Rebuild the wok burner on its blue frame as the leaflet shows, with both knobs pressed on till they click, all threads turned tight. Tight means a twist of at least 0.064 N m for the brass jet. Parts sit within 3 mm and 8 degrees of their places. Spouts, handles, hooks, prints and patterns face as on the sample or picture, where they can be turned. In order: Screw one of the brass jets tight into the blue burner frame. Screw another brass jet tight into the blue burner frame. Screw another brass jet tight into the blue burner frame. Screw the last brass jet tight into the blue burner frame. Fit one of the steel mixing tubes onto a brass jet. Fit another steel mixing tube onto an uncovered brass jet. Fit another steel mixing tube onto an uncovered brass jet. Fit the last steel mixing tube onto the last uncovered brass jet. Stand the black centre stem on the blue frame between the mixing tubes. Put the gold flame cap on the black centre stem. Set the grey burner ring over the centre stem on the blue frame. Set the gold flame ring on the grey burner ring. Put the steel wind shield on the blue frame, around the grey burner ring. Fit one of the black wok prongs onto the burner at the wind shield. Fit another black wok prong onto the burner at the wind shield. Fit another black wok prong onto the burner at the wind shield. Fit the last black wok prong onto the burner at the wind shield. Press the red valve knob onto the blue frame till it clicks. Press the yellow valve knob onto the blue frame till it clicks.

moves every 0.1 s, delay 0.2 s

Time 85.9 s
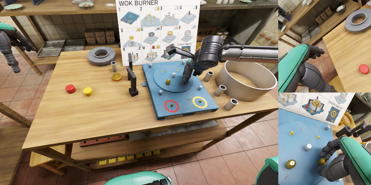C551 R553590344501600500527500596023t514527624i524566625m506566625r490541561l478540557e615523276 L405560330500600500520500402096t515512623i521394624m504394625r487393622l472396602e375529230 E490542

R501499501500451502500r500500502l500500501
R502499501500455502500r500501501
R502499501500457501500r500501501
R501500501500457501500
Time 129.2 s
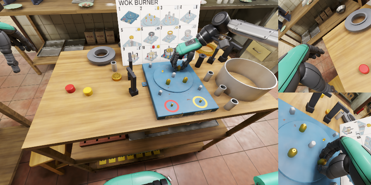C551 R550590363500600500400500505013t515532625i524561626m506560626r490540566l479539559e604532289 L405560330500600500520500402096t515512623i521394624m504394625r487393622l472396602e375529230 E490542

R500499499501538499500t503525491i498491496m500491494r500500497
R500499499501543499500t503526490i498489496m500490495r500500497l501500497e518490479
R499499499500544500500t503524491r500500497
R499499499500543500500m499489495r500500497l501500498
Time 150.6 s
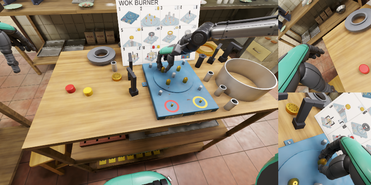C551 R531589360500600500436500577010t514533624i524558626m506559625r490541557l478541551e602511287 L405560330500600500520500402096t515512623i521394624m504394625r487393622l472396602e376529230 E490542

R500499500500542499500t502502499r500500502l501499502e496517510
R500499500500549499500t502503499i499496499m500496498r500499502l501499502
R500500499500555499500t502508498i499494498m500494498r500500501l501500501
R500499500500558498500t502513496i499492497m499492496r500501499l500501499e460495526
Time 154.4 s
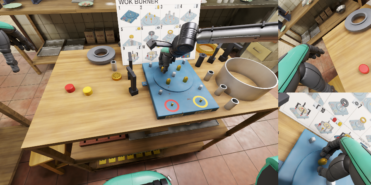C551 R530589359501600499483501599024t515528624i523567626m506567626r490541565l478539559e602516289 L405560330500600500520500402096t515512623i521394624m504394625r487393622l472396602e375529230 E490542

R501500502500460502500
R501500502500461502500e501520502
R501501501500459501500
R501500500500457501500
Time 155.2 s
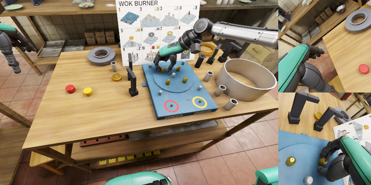C551 R531590360501600500402501521024t515528624i523567626m506567626r490541566l478539559e602529291 L405561330500600500520500402096t515512623i521394624m504394625r487393622l472396602e375529230 E490542

R500499501500442500500
R499499500500443500500
R500499500500443500500e427501518
R500500499501443499500
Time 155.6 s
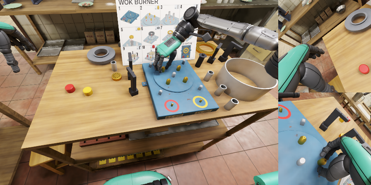C551 R531589360500600500417500445024t515528624i523567626m506567626r490541566l478539559e583533302 L405560330500600500520500402096t515512623i521394624m504394625r487393622l472396602e375529230 E490542

R500499500501452499500e438498505
R500500499500464499500e453495501
R501498500500473499500e466491499
R502498501501476498500
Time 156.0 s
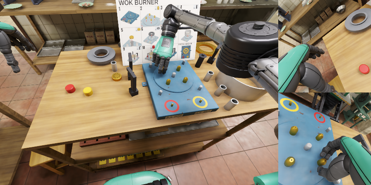C551 R530590360499600500477500403024t515528624i523567626m506567626r490541566l478539559e556534307 L405560330500600500520500402096t515512623i521394624m504394625r487393622l472396602e376529230 E490542

R501499501501477499500
R500499500500485500500
R501499500500494500500e496496499
hold
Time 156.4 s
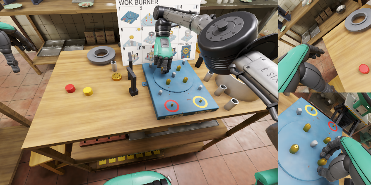C551 R530589360500600500513500401024t515528624i523567626m506567626r490541566l478539559e546531307 L405560330500600500520500402096t515512623i521394624m504394625r487393622l472396602e376529230 E490542

hold
hold
R500500500t500504501i500494500m500494500
R500500500500502500500
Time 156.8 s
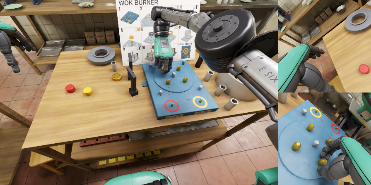C551 R530589360500600500518500402024t515528624i523567626m506567626r490541566l478539559e545530307 L405560330500600500520500402096t515512623i521394624m504394625r487393622l472396602e375529230 E490542

R499500500500505500500t500505500i500493499m500494499
R500499500500510500500i500497499
R500500499500519499500t501511497i499494498m500495498r500500499l501500499
R501500500500530499500t502517494i499491497m500492496r500500497l501500497e524498501
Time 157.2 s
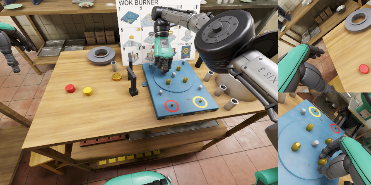C551 R530589360500600500515500401014t515531625i523561626m506561626r490541566l478539559e545531306 L405560330500600500520500402096t515512623i521394624m504394625r487393622l472396602e375529230 E490542

R501500500500543499500t503517494e545495501
R501499500500552500500r500500497l501500497
R501498499501556500500t503517494i498492497m499493497r500500497
R501499499501557500500t503517494i498491497m499492497l500500498e576492483
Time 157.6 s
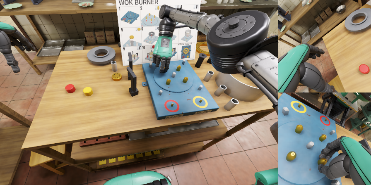C551 R531589360501600500476500403009t514534624i524559625m506558624r491541563l479539557e554530307 L405560330500600500520500402096t515512623i521394624m504394625r487393622l472396602e376529230 E490542

R500498499500558500500r499500497l500500498
R500499499500558500500l500500498e563491472
R500499499500558500500t503516495r500501497l500501498
R500499499501557500500t503515495i498492497m500493497e545482469
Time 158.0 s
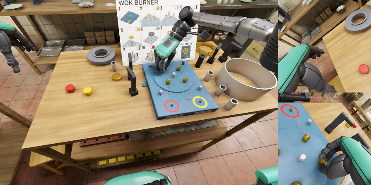C551 R531590360502600500414501449009t514534624i524559625m505559625r490540560l479539554e582527302 L405560330500600500520500402096t515512623i521394624m504394625r487393622l472396602e375529230 E490542

R500499499501553500500t503514496m500494498r500501498l500501499
R500499499501549500500i498493498r499501499l500501499
R499499499500543500500t502513496m500495498e509472486 Le500500501
R499499499500537500500t502512496i499493498r500501499l500501499
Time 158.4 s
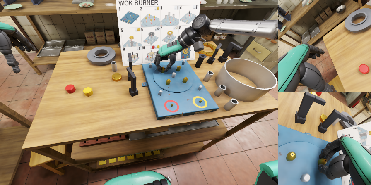C551 R531590360501600499403501524009t515534624i524559625m506558625r490541557l479540552e600521291 L405560330500600500520500402096t515512623i521394624m504394625r487393622l472396602e375529230 E490542

R499499499500533500500t502511497i499494498m500496498r500501499
R500499498500531500500t502509497i499495498m501497498r500501499e489472498
R500499498500532499500t502508498m501497499e491483500
R499500499500533499500e495497503
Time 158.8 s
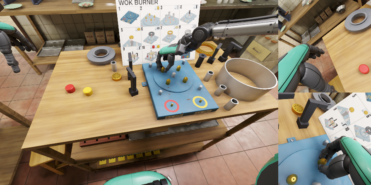C551 R531589360500600499425500567010t515534624i524559625m506558625r490542556l478541551e601509287 L405560330500600500520500402096t515512623i521394624m504394625r487393622l472396602e375529230 E490542

R499500499500534499500t502509497i499494498m500494498e499509505
R499499499500538499500t503510497e497518510
R500499500500547499500e492525516
R500499500500555499500m499494497e481523523
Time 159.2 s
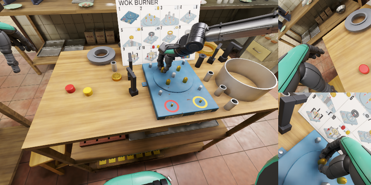C551 R530589359499600500461500592010t514534624i524560625m507560625r490543556l478542551e599506288 L405560330500600500520500402096t515512623i521394624m504394625r487393622l472396602e375529230 E490542

R500499500500558499500
R499499500499558498500
R499499500499558498500t502512496i499493498
R500499500499558498500e450505522
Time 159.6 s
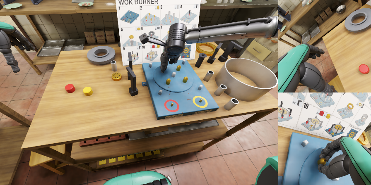C551 R530589359498600500536500593010t515534624i524560625m506559625r490543556l478542551e593514295 L405560330500600500520500402096t515512623i521394624m504394625r487393622l472396602e375529230 E490542

R500499500499558498500e452505517
R500498500499558498500
R500498500499558499500e457517513
R500499500499558499500
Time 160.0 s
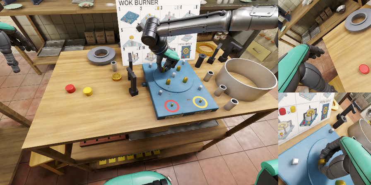C551 R530590360499600501592501540010t514533624i524558625m506559625r490543556l478542551e574516303 L405560330500600500520500402096t515512623i521394624m504394625r487393622l472396602e375529230 E490542

R500499499499558499500e462516506
R500499499499548499500
R500498499499527500500t505512497
hold
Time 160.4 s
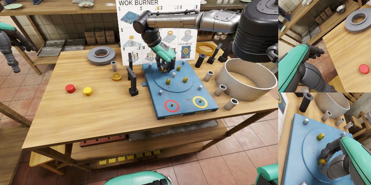C551 R530590360500600501592501462010t513534624i524558625m506559625r490543556l478542551e559523307 L405560330500600500520500402096t515512623i521394624m504394625r487393622l472396602e375529230 E490542

R500498499499502500500
hold
Rt504510497i498495498m500495498
Rt503507498i499496499m500496499
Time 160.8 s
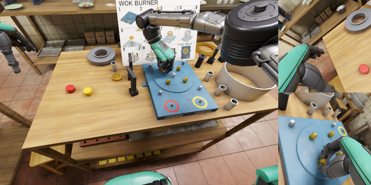C551 R530590360500600501581501441010t514534624i524559625m506559625r490543556l478542551e555525307 L405560330500600500520500402096t515512623i521394624m504394625r487393622l472396602e375529230 E490542

R500499499499499501500t501503499i500498499m500498499
R500499499499498501500t500499500i501500500m500500499
R500500499499495501500t500499500i500501500m500501500
R500500499499491500500t500498500i500502500m500502500
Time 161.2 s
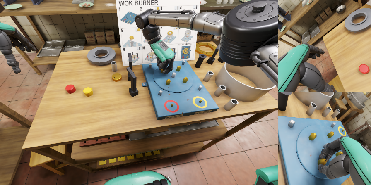C551 R530590360500600501581501441011t515534624i524560625m506560625r490543556l478542551e555525307 L405560330500600500520500402096t515512623i521394624m504394625r487393622l472396602e375529230 E490542

R500500499499481500500t500498500i500502500m500503500e508489498
R500500499499469500500t500495500i500505500m500505500r500500501l500500501
R500499499500457501500r500500503l500499504
R500499499500449501500r500499503l500499503
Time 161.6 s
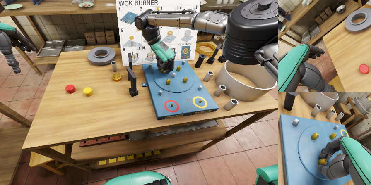C551 R530590360500600501588500453015t514531624i524562625m506562625r490543556l478542551e557523307 L405560330500600500520500402096t515512623i521394624m504394625r487393622l472396602e375529230 E490542

R501499499500445501500m500501500r500498506l501498505e534479491
R501500498500443500500i499501500r500499504l500500503
R500500498500443501500r500500504l500500503e541482485
R500501498500443501500r500500502
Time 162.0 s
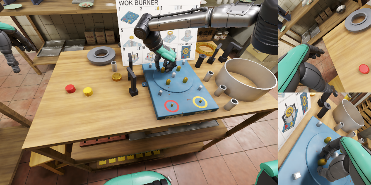C551 R530589360500600500600500508023t514527624i524566625m506566625r490542559l478540554e568516305 L405560330500600500520500402096t515512623i521394624m504394625r487393622l472396602e375529230 E490542

R500500499500444501500r500500502l501500501e550502480
R500499499500444501500r500500502l501500501
R501499500500443501500
R501500500500444501500r500499501e542516474
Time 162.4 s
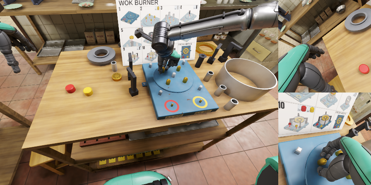C551 R530590360500600500555500583024t514527624i523567625m506566625r490541564l478540558e586512298 L405560330500600500520500402096t515512623i521394624m504394625r487393622l472396602e376529230 E490542

R501500500500448501500r500499501l500499501
R501500500500453501500
R501500501500456502500
R501500501500459502500
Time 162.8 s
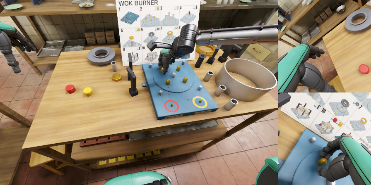C551 R530590359501600499481501598024t514527624i523567625m506566625r490540566l479540559e602517289 L405560330500600500520500402096t515512623i521394624m504394625r487393622l472396602e375529230 E490542

R501499502500461502500
R501499502500461501500
R500500501500458501500
R500500500500456501500
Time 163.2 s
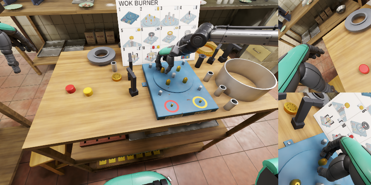C551 R531590360500600500430500571024t514527624i523567625m506566625r490540566l478539559e606521286 L405560330500600500520500402096t515512623i521394624m504394625r487393622l472396602e375529230 E490542

R500500500500451501500
R500500501500446501500
R499500501500443501500e456511530
R499500500500443501500
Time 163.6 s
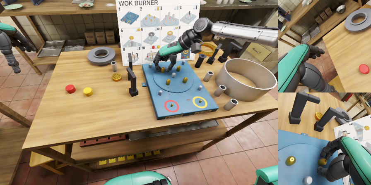C551 R531590360501600500402501518024t514527624i523567625m506566625r490540566l478539559e602528291 L405560330500600500520500402096t515512623i521394624m504394625r487393622l472396602e375529230 E490542

R499499500500443500500
R500500500500442500500
R500499500501442500500e428502519
R500500500501443499500
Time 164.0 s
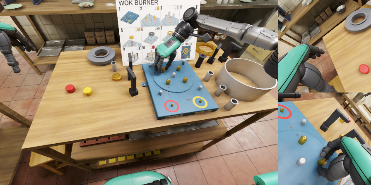C551 R531590360499600500412499452024t514527624i523567625m506566625r490540566l478539559e582533302 L405560330500600500520500402096t515512623i521394624m504394625r487393622l472396602e375529230 E490542

R499499500501453499500
R499500499500465498500e455496501
R501500500500473498500e468490498
R503498501501475499500
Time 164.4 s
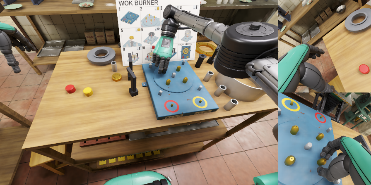C551 R530590360498600500479500402024t514527624i523567625m506566625r490540566l478539559e555534307 L405560330500600500520500402096t515512623i521394624m504394625r487393622l472396602e376529230 E490542

R501498500500478500500
R501499500500487500500
R501500500500495499500
hold
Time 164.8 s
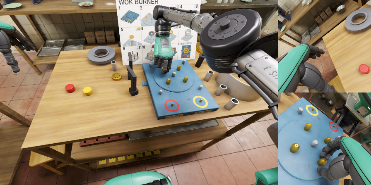C551 R530589360500600500514500401024t514527624i523567625m506566625r490540566l478539559e547530307 L405560330500600500520500402096t515512623i521394624m504394625r487393622l472396602e376529230 E490542

hold
R500500499500501500500t501501500i500499500m500499500
R500500500500502500500t501505500i500495500m500495500
R500499500500505500500
